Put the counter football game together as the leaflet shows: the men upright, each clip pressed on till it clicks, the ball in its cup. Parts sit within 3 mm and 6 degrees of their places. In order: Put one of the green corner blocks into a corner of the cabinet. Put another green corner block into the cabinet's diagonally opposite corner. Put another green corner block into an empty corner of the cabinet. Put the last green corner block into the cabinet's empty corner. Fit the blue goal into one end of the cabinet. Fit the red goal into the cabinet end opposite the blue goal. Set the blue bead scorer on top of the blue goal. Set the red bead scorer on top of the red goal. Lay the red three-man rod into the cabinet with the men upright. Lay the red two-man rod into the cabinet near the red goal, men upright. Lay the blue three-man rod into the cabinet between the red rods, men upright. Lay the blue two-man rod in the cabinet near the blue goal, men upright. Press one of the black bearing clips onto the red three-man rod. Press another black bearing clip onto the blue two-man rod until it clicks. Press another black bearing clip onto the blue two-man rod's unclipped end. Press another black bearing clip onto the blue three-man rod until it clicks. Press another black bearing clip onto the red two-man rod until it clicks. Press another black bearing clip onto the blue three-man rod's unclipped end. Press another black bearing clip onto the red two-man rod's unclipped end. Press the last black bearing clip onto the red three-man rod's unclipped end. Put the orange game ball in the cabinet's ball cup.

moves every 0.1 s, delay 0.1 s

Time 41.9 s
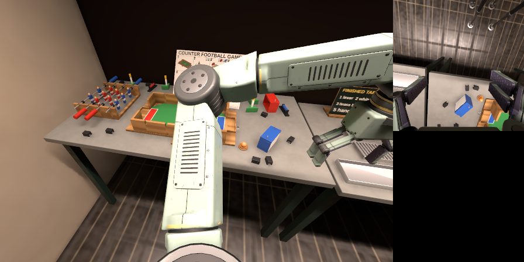C541 R585580316500600500400500504120e501546334 E502542

hold
B503501499
B510503498
B519506496
B529508493
B538511491
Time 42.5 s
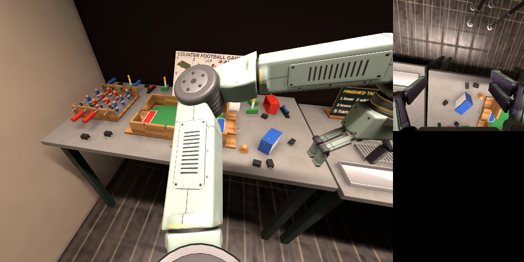C541 R585580316500600500400500504120e501546333 E502542

B546513490
B553515488
B557516486
B562517485
B564518485
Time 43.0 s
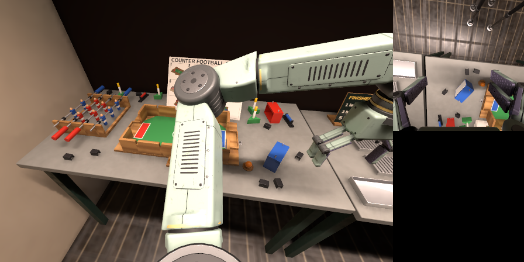C541 R585580316500600500400500504120e501546334 E502542

B565519485
B566519485
B563517486
B561517486
B556516487
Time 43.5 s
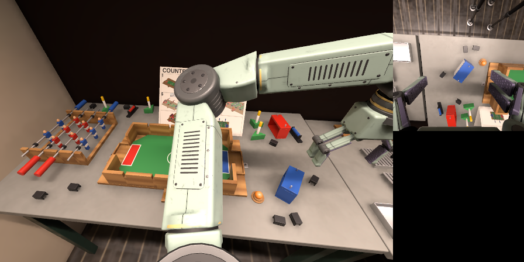C542 R585580316500600500400500504120e501546334 E502542

B548514488
B540511490
B534509492
B524507495
B515505497
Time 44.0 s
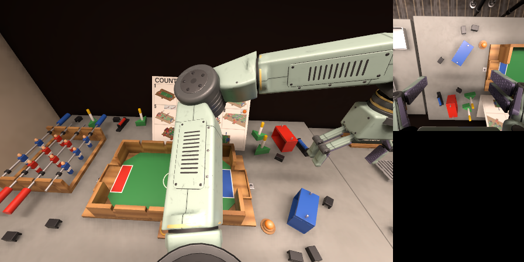C542 R585580315500600500400500504120e501546332 E502542

hold
hold
B500500500
E497505
E492514
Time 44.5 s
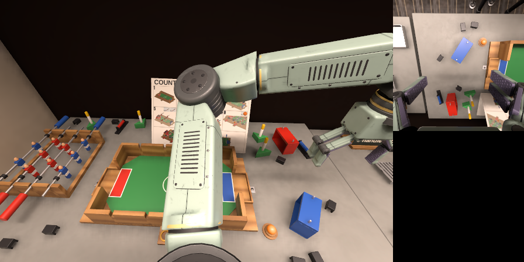C541 R585580316500600500400500504120e501546334 E502542

E489519
E491516
hold
hold
hold
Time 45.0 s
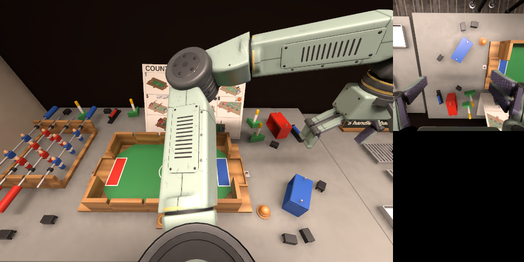C546 R582579320500600500400500500120e497545335 E500546

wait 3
R496504511500498500492
R492509524500495500475
R488514538500492500500
R485518548500490500463
R482521553500488500500
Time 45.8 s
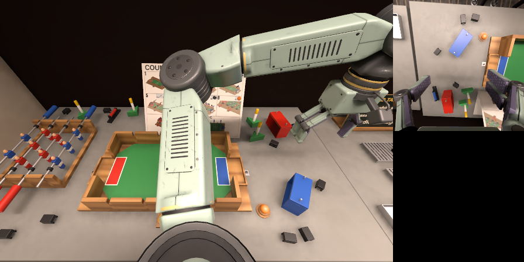C546 R578582330500600500400500493107e492548336 E500546

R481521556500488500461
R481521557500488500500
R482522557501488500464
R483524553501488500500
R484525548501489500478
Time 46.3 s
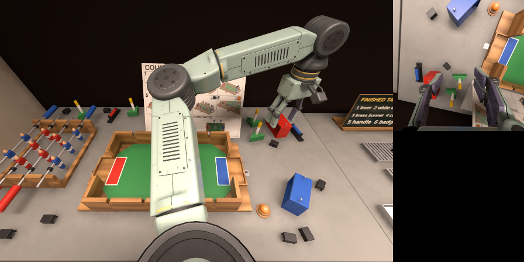C546 R569593359500600499404500471061e484555337 E500546

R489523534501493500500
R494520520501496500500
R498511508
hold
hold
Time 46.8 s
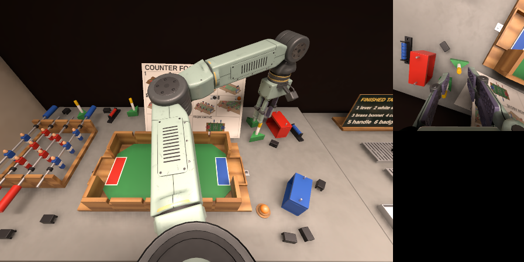C546 R563604375500600499408500460040e483561338 E500546

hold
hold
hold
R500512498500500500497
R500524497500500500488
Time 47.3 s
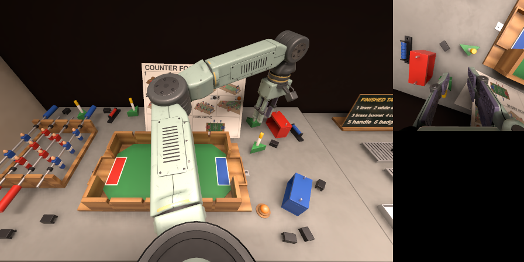C546 R563604375500600500408500460040e483561338 E500546

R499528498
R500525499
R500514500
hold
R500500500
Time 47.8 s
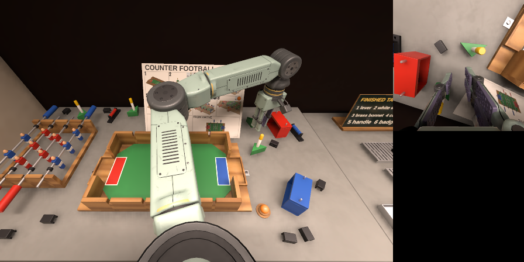C546 R563616374500600500408500460028e481567339 E500546

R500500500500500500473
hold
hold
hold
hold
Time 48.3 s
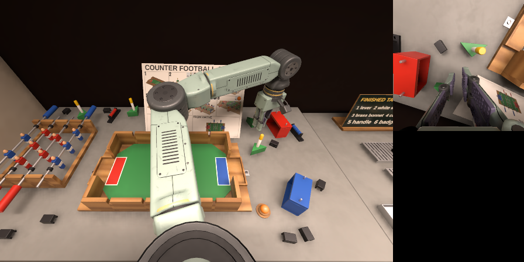C546 R563616374500600500408500460011e481567339 E500546

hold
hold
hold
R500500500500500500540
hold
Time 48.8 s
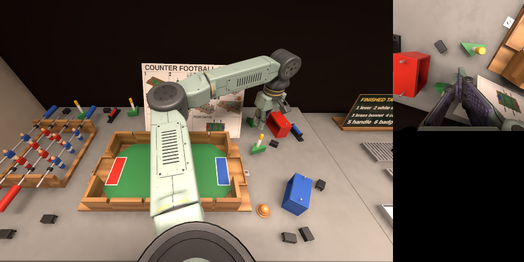C546 R563616374500600500408500460000e481567339 E500546

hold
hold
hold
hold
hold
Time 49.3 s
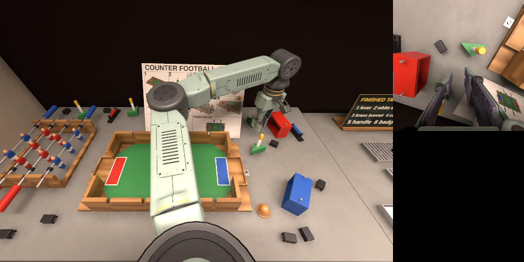C546 R563616374500600500408500460031e481567339 E500546

hold
R500493500
R500482500
R500474499
R501473500
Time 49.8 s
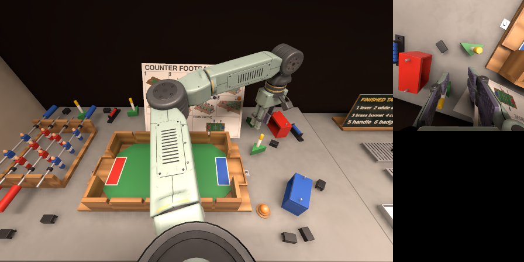C546 R563611374500600500408500460040e481565339 E500546

R500480500
R500491500
hold
hold
hold
R498499491
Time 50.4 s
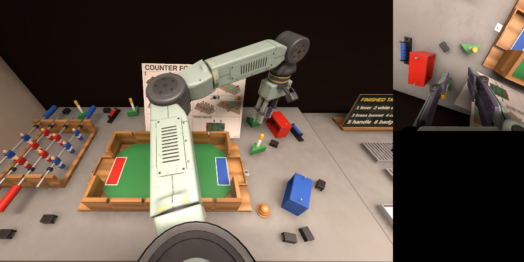C546 R563604374500600500408500460040e482561338 E500546

R496498481
R494496471
R493497466
R494500471
R497504482
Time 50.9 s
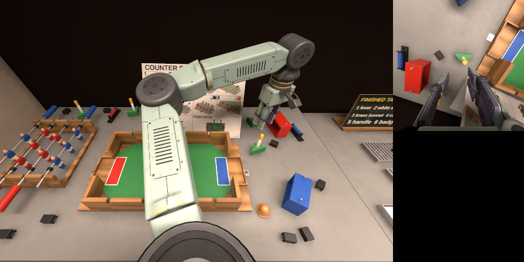C546 R561603363500600500408500460040e476560336 E500546

R499504491
hold
R500500499
hold
R500502500500500500496
R500512500
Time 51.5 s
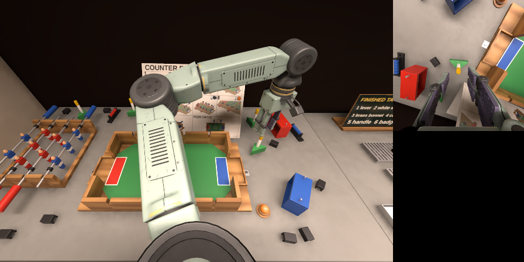C546 R560604358500600500408500460040e474560336 E500546

R500523499500500500488
R500527499
R500525500
R500514500
R500505500
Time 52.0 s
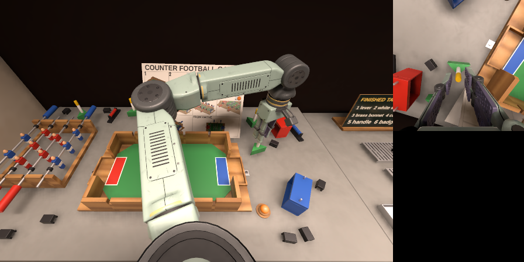C546 R560615358500600500408500460027e473565337 E500546

hold
R500500500500500500473
hold
hold
hold
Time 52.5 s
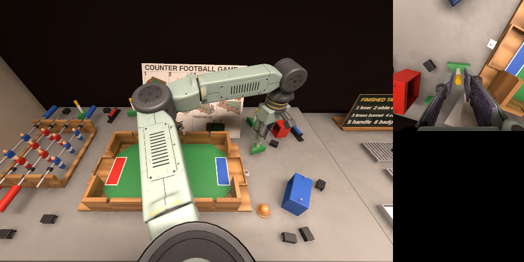C546 R560616358500600500408500460020e473566337 E500546

hold
hold
hold
hold
hold
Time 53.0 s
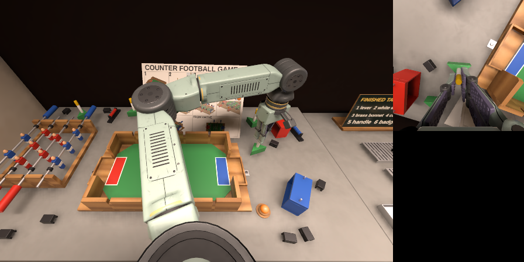C546 R560616358500600500408500460010e473566337 E500546

hold
R500487500
R499473500
R498457501500501500500
R496446501500503500500e502463491
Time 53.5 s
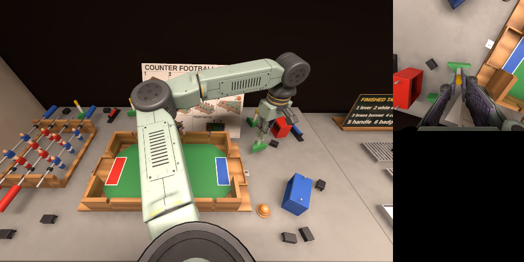C546 R560611358500600500408500460010e473563336 E500546

R492441503500507500500e502460489
R486443505500512500500
R478461507500517501500
R472478509500522501500
R467490509500527500500e477499491
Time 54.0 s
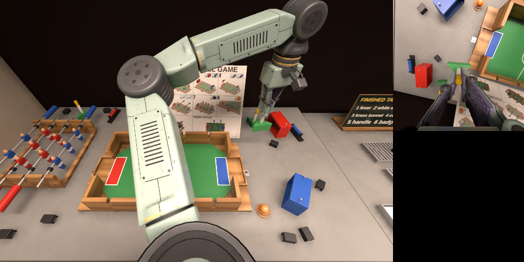C546 R554583360500600500403500476010e472548332 E500546

R464498506500529500500e471497487
R463501501500529500500e471503488
R463501497500529501500e470502485
R464503493500529501500e469499482
R467507489500528500500e470507484
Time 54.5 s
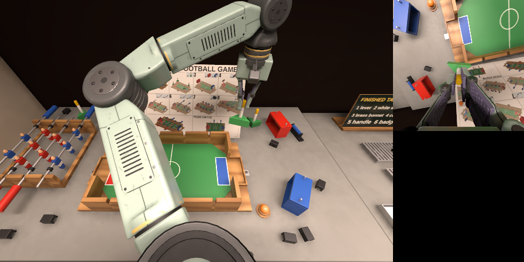C546 R535581361500600500404500529010e457548325 E500546

R473521489499523500500e472510485
R480534492499517501500e476509486
R488540495500511501500e483513492
R493541497500506500500e488519497
R497536499
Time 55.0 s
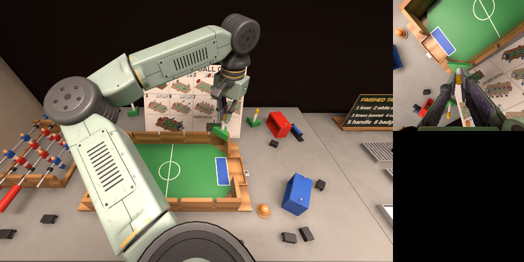C546 R522594357500600500422500562010e443553318 E500546

R499527500
R500514500
hold
hold
hold
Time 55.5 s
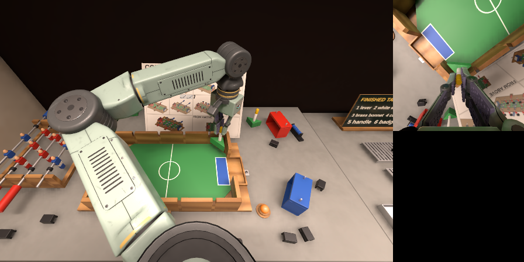C546 R521606356500600500423500564010e441559318 E500546

R503505502500501500500
R506510505
R508512507
R507512506
R504512503
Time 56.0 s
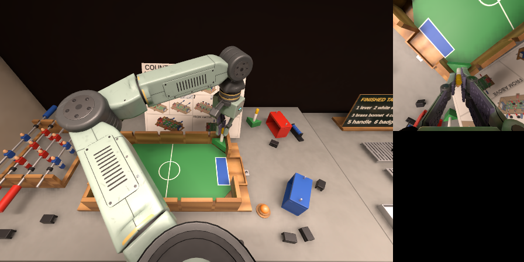C546 R523609359500600500424500564010e442561319 E500546

R501512501
R501508500
hold
hold
R500501500500500500520
hold
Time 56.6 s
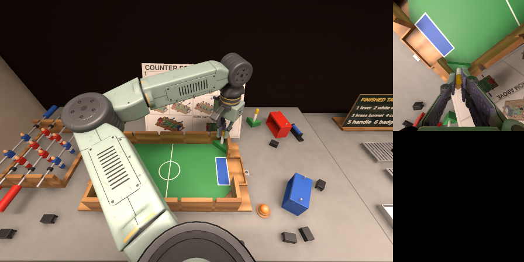C546 R524613359500600500423500564010e443563321 E500546

hold
hold
R500500500
hold
hold
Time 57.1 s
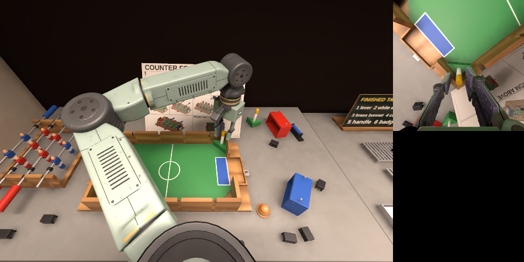C546 R524613359500600500424500564030e443563321 E500546

hold
R500487500
R503475501500499500500
R515472503500493500500
R529476507500485500503
R544484512500477500500
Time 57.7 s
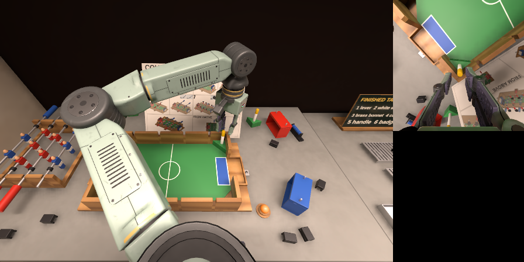C546 R527605360500600500421500561030e446559322 E500546

R553492516500471500504
R551497523500469500500
R547498530501468500500
R539498538501469500500
R533498545501469500504
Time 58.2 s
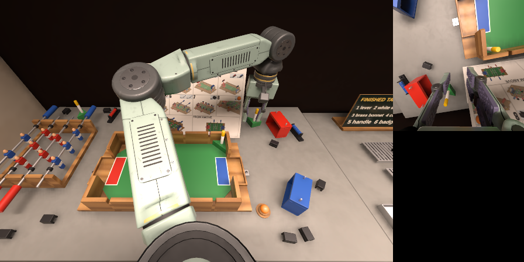C546 R552600370499600499401499514035e471551333 E500546

R526501550501469499500
R520504550501472499500
R512510537501480500500
R507515522501488500500
R502511511502495500500
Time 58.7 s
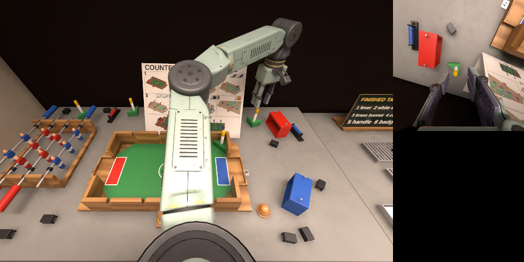C546 R565601394500600499407499464039e496553338 E500546

hold
hold
hold
R499513500500500500497
R499524500
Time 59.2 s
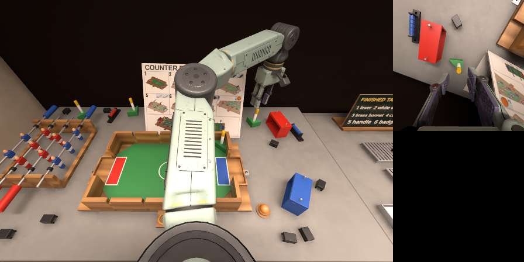C546 R566604396500600500408500460039e497555338 E500546

R499529500500500500489
R499524500
R500515499
R500505500
hold
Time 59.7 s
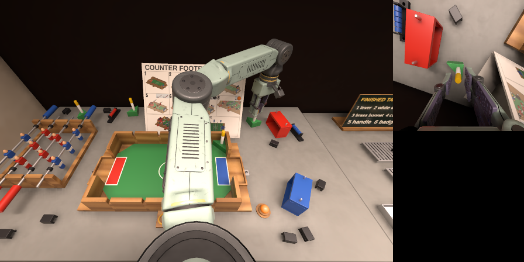C546 R565616396500600500408500460027e495560339 E500546

R500500500500500500473
hold
hold
hold
hold
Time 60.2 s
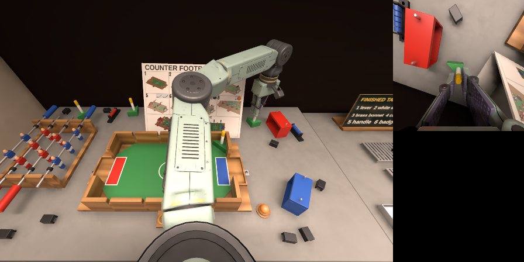C546 R565616396500600500408500460012e495560340 E500546

hold
hold
hold
hold
hold
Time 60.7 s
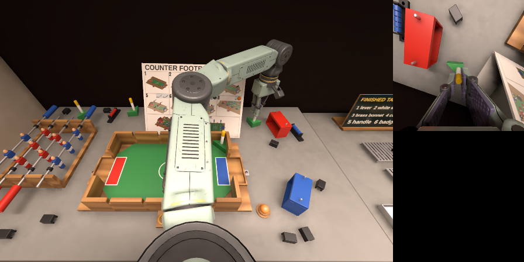C546 R565616396500600500408500460011e495560340 E500546

R500488499
R499475498
R498459495
R496450492
R495443491
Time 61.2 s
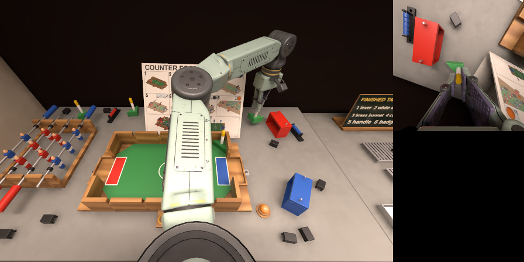C546 R565606395500600500408500460010e495556338 E500546

R496442491
R497444492
R497450492
R497462494
R498478496
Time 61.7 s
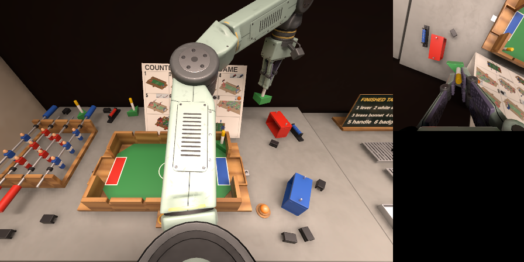C546 R563576390500600500408500460010e498542333 E500546

R499489498
hold
hold
hold
hold
hold
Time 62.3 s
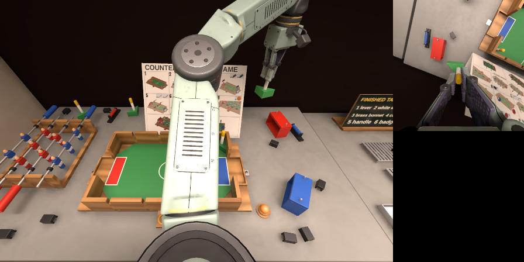C546 R562570389500600500408500460010e499539332 E500546

B498506500
B495515500
B491524500
R498499500500500499500 B489530500
B489533500
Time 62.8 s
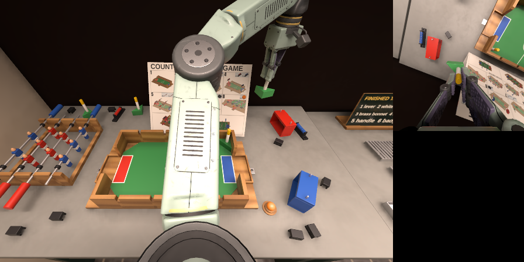C546 R562570389499600500408500460010e501539333 E500546

B489531500
B491526500
B494516500
hold
hold
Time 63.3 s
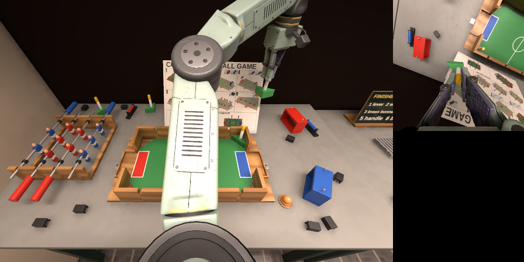C546 R562570389500600500408500460010e500539332 E500546

hold
hold
hold
hold
hold
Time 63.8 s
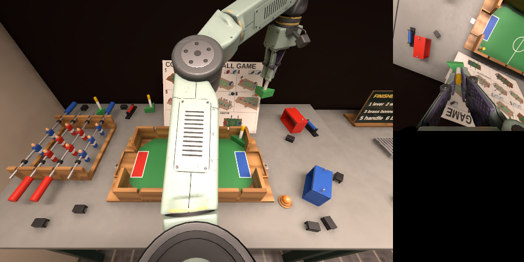C546 R562570389500600500408500460010e499539332 E500546

R489503493500501500500
R475506484500502500500
R460509475500503500500
R451512469499504500500
R446514465499505500500
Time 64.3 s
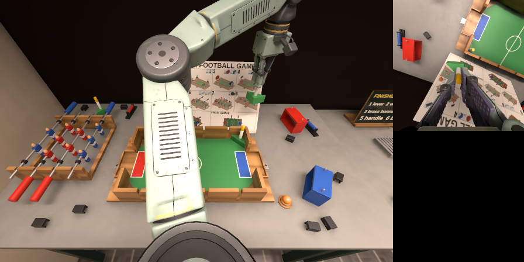C546 R550573381500600501407500463010e484539330 E500546

R444514464499505500500
R444514464498504500500
R443515463498504500500
R443515463499505501500
R444514464499505501500
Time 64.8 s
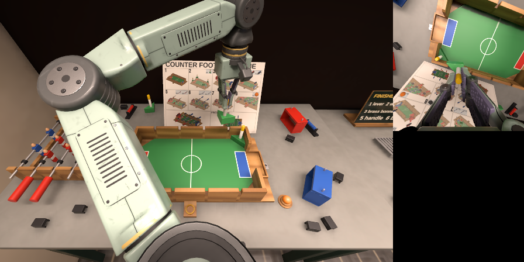C546 R520581362500600501404501471010e449542317 E500546

R443515464499505500500
R444515464498505500500e455519453
R442515463499505501500e459508441
R443514463499505501500e464506435
R443514463499504500500e471503429
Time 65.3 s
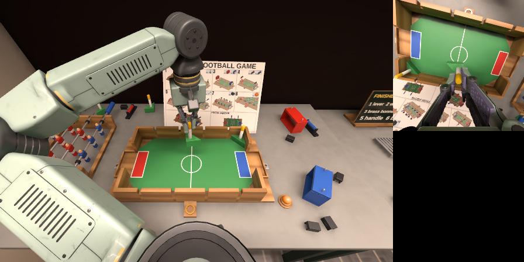C546 R490589343500600501402500480010e423551291 E500546

R443515463499504500500e477505426
R444514464499505501500e485502425
R444515464499505501500e489512428
R447517466499504500500e497510432
R454518470500504500500e502510441
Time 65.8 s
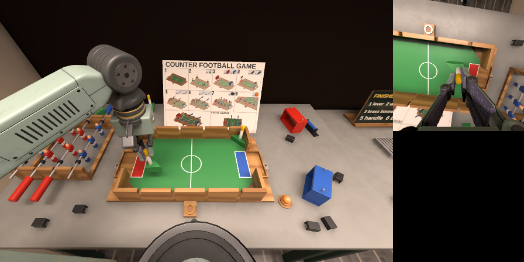C546 R462596325500600501401500487010e412555252 E500546

R467518478500503501500e502513460
R480518487e501513478
R490512495499501501500e500508492
R497504499
hold
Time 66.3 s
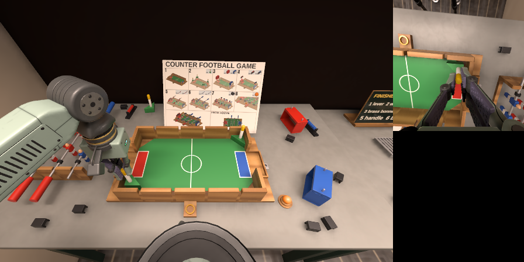C546 R446605314500600500400500492010e412561232 E500546

hold
R496504497
R493509494
R492512492
R493512493500501501500
R495513496
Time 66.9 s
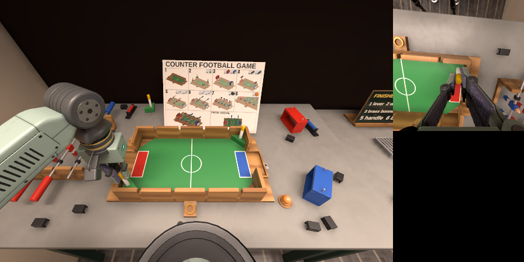C546 R444608312500600500400500492010e412563229 E500546

R498512499
R499508499
R499503499
hold
hold
R499501499499500501519
